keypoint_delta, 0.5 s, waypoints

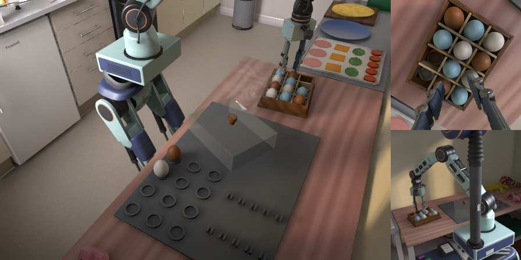R 359 612 1034, 1 100 0, -93 1 -37, 47. Base. Camera 720, 0 67 74, 100 0 0

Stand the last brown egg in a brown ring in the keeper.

R356478369503500502493499498 B500500500
